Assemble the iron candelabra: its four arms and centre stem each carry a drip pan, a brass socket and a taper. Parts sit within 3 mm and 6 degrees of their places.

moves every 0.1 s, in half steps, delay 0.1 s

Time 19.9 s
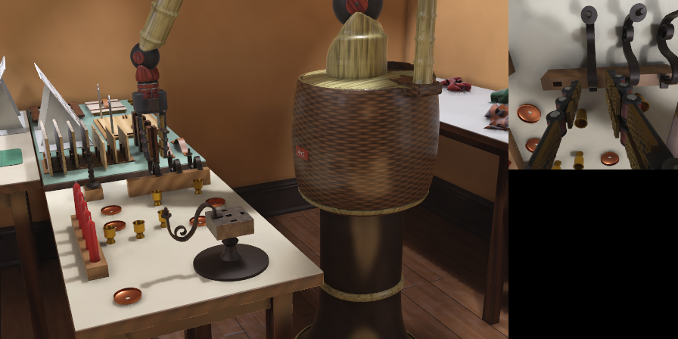C519 R427625662503600494593499538034e483470653

hold
hold
hold
R502510499
R502524496
R502538496
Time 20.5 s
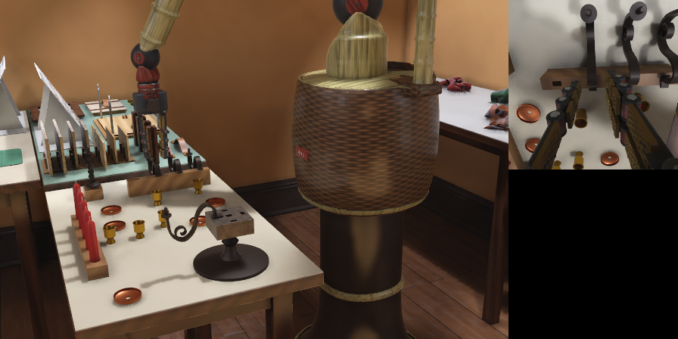C519 R427626661503600494593499538034e483470653

R501540497500500500466
R503532501
R504520499
R503506501
R502500499
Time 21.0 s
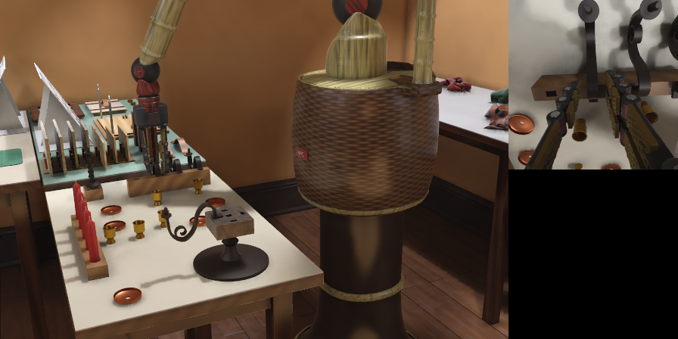C519 R427635661504600494593499538031e480477654

hold
hold
hold
R502482499
R502464499
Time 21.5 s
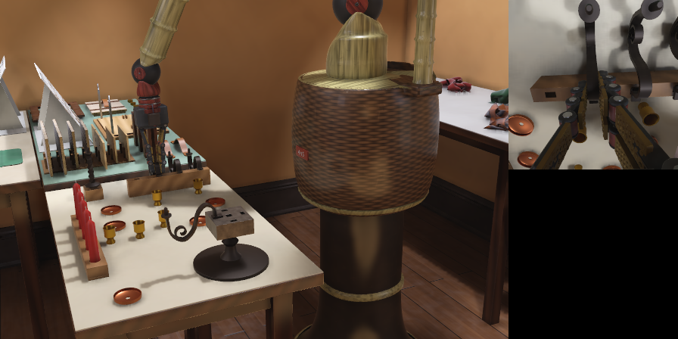C519 R427635661504600494593499538013e479478654

R503440498
R509426492501502502500
R522418468500512500500
R536422442500522500500
R548434421502530499500
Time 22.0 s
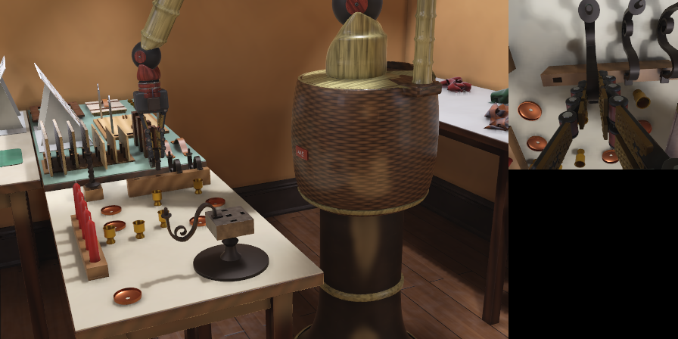C519 R428622659503600494594500535013e485466651

R555446410502534499500
R559460405502536499500
R560468404501538497500
R560472404501538497500
R559474402499538498500
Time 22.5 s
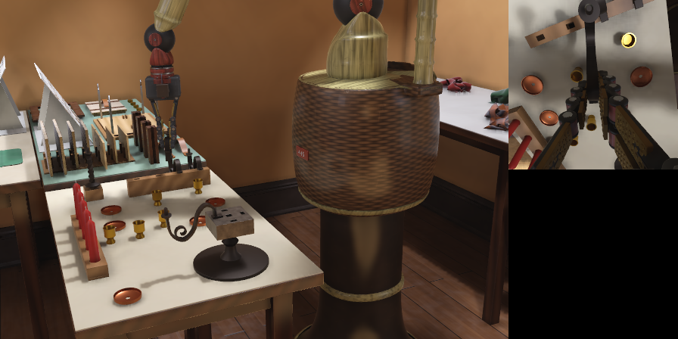C519 R441610636501600496600499506013e497452638

R561478401500538500500
R562482400502538499500
R562486400501538497500
R562488400501540497500
R562490400499540498500
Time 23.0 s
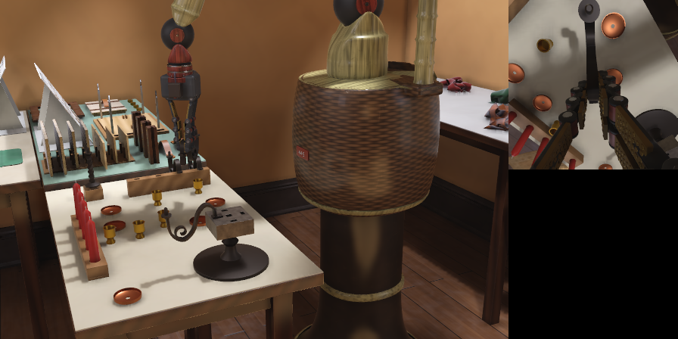C519 R456605611500600497596499472013e506445623

R562490400499538498500
R562494400499538498500
R561496401499540498500
R561498401501540497500
R561498401499538496500
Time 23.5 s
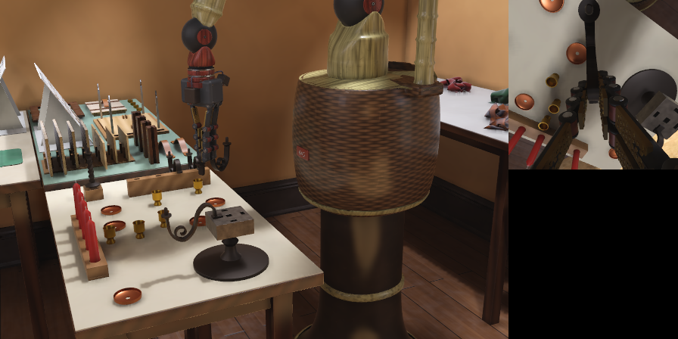C519 R471604586499600498581500441013e515442608

R561502401498538497500
R561506401498540497500
R560508404498540497500
R557510406498538497500
R550510418499532498500
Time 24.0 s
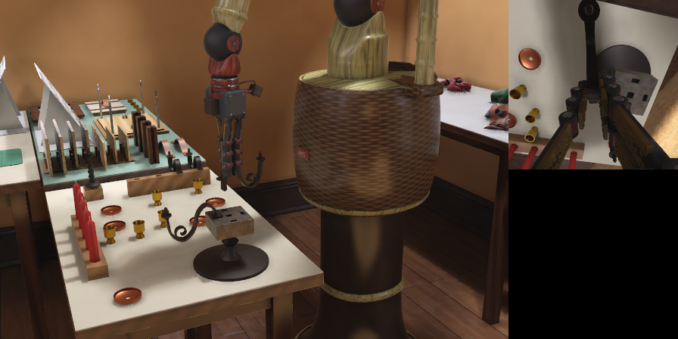C519 R486606560500600499556499417013e522443593

R542510433499526498500
R529506454499518498500
R518504473498512497500
R508500487
hold
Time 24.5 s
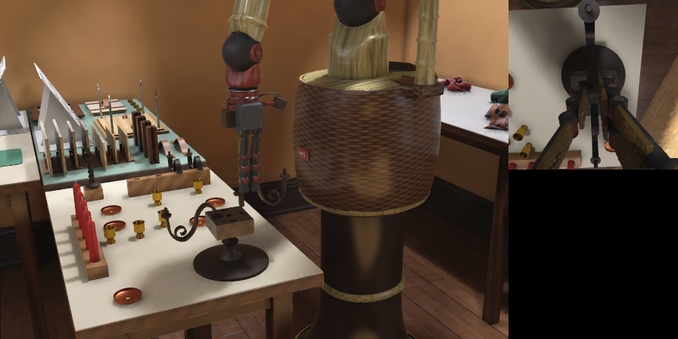C519 R495608544500600499537499407013e526446583

hold
hold
hold
R501496504
hold
R499496506
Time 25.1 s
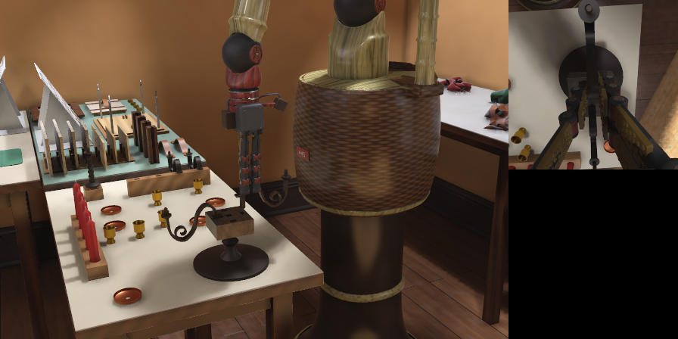C519 R496609544501600498537498407013e526447582

R501496504
hold
hold
R502502503
R501510504
R501514504
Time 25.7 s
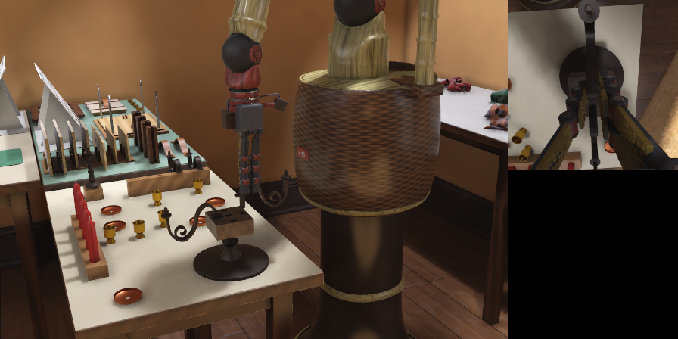C519 R496609544501600498537498407013e526447582

R499512503
R501508502
R501506502
hold
hold
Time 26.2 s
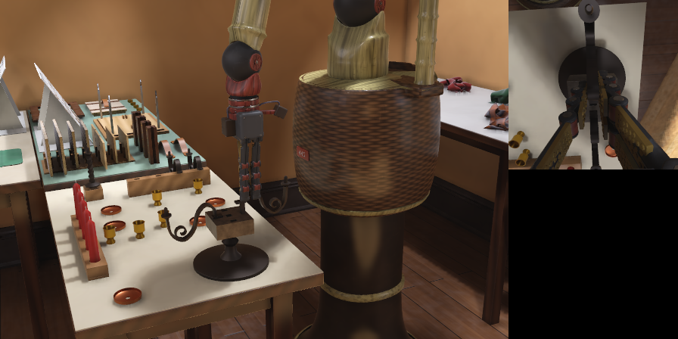C519 R496613544501600498537498407013e525449581

hold
R502504503
R502512503
R502520503
R501520502
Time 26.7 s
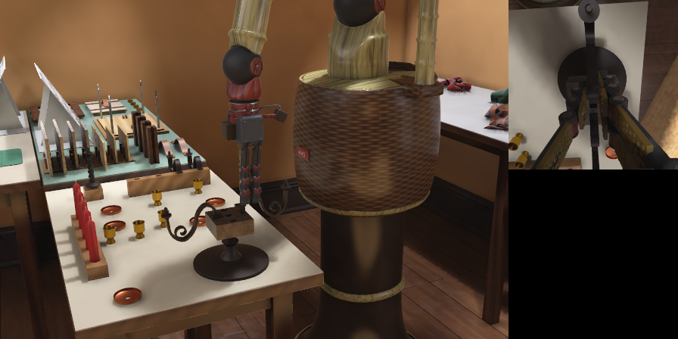C519 R496615544501600498537498407013e524451580

R501516502
R502510503
hold
hold
hold
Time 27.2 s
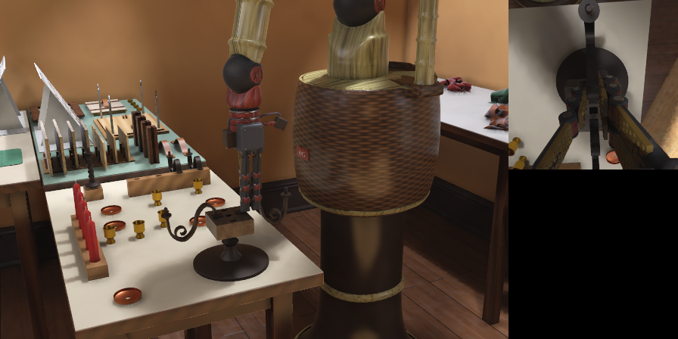C519 R496619544501600498537498407013e522454578

R501498502500500500512
hold
hold
hold
hold
hold
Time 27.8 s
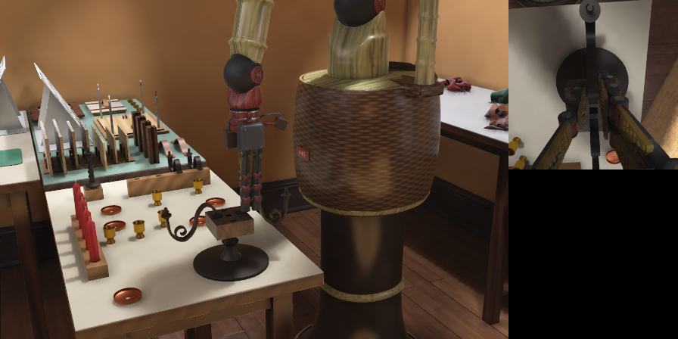C519 R496619544501600498536498407016e522454578

hold
hold
hold
hold
R499482503
R499464503
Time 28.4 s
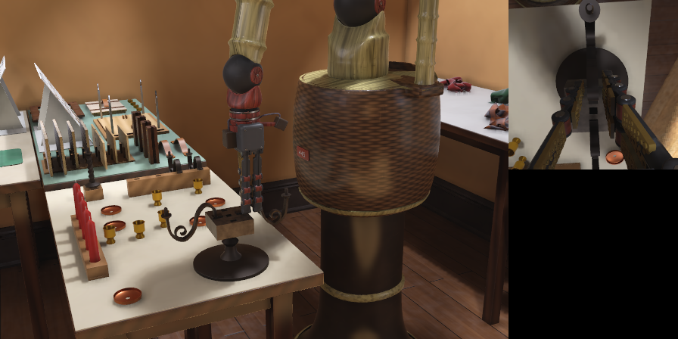C519 R496619544501600498537498407025e522454578

R501446502
R503440508500502500500
R493446522500508500500
R481462544502514499509
R467480573501526497500
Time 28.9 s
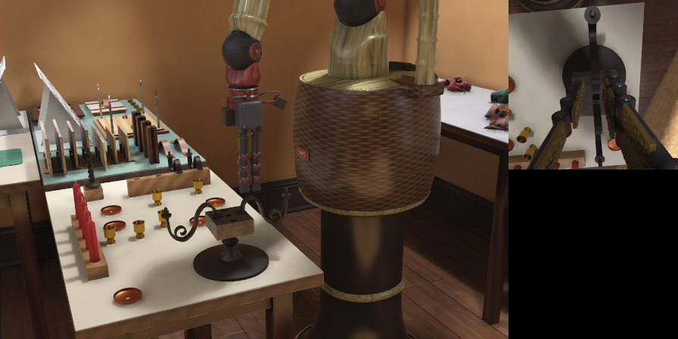C519 R495607547500600498533498406025e526446584

R459490596501534497500
R453496609502538499500
R454500611502538499500
R453504609502538499500
R453508609503540501500
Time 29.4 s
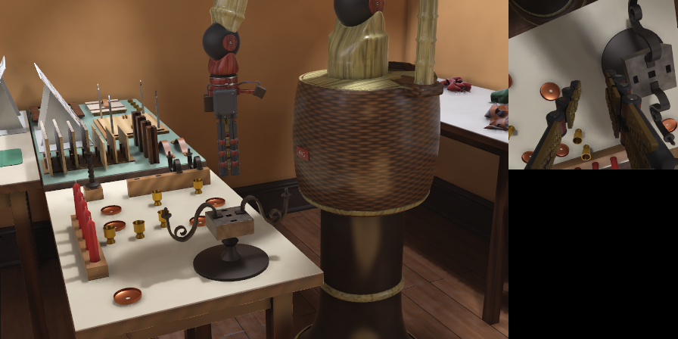C519 R484606571502600497504497400034e520442597

R451510610504540499500
R454512611503540498500
R453512612502538499500
R453514612503538501500
R451514610503538501500
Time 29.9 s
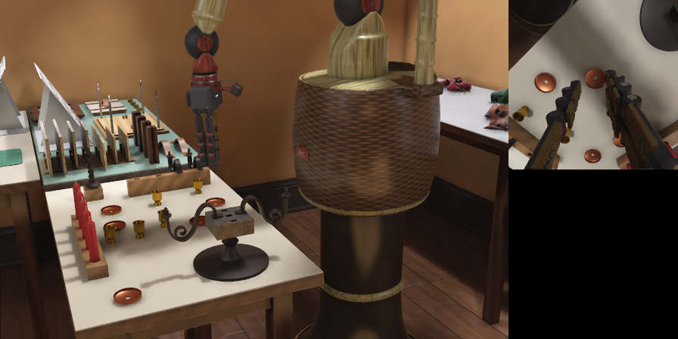C519 R472609599503600497470498405034e510444613

R453514609502540499500
R453516609502540499500
R453516609503538501500
R455520608503538501500
R452520607502538499500
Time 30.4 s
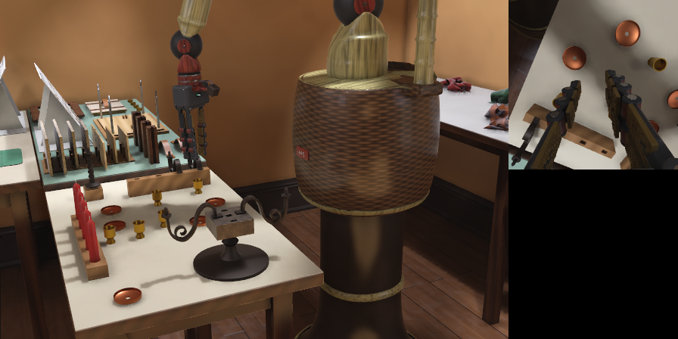C519 R460614626504600496439499421034e501448629

R455522608502538499500
R454522606502538499500
R455524605502538499500
R455524601502536499500
R463524588503532501500
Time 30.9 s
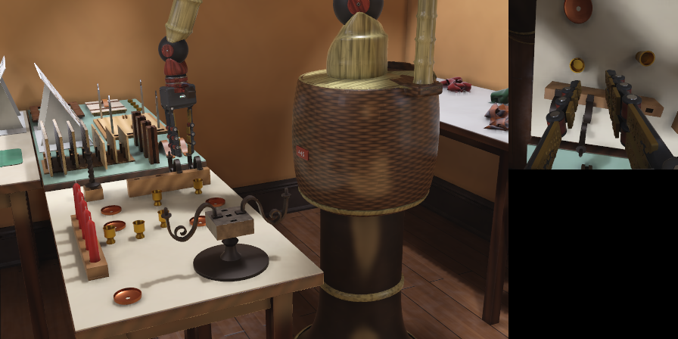C519 R448620653504600494416500445034e493456647

R469522572503526501500
R480516550503518501500
R489510529501512502500
R496504512
hold
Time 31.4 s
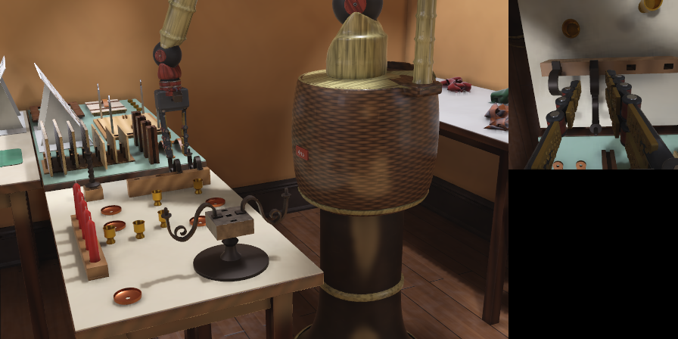C519 R442625667503600493408501461034e488464658

hold
hold
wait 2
R502496496
hold
hold
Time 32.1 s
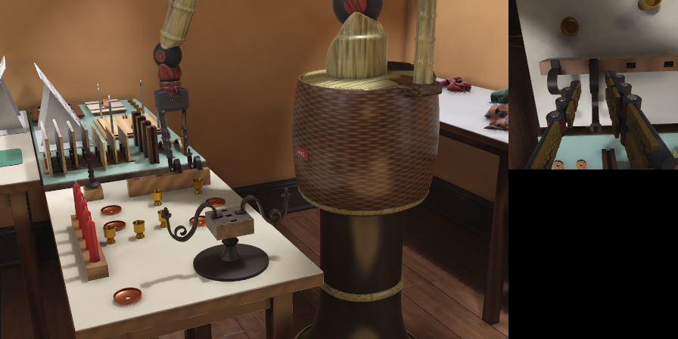C519 R442625667503600494408500461034e488464658

hold
R503510501
R503524501
R503538501
R500540500500500500466
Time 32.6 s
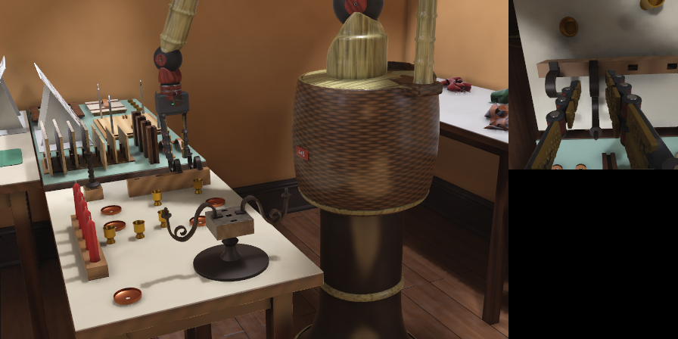C519 R442629667503600494408501461034e487466658

R502534499
R502522499
hold
R504500499
hold
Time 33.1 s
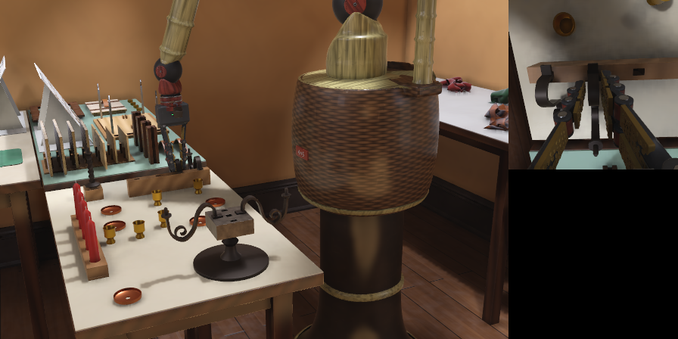C519 R442636667503600494408501461017e484472659

hold
R503482501
R504466499
R504448499
R506442494
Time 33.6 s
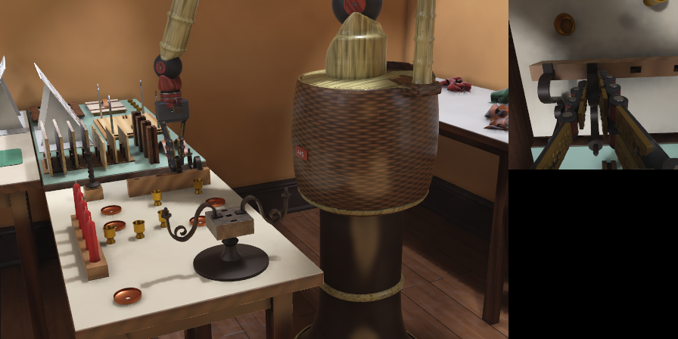C519 R441632667503600494408500461013e485470659

R513444472
R519452446
R529460418503500501500
R534464400
R538466392501502502500
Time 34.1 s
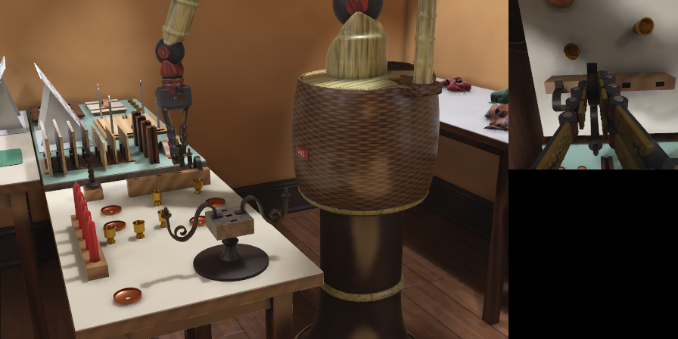C519 R446620655502600495408500461013e491459651

R541470393
R541474393
R539478394498500501500
R538480392
R540480391500502500500
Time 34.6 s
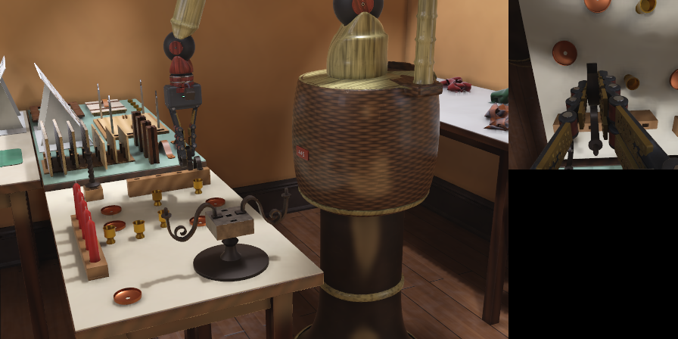C519 R455615628501600496407500462013e497451634

R540480391501502502500
R539482389
R541484390
R540484391
R540486391500502500500
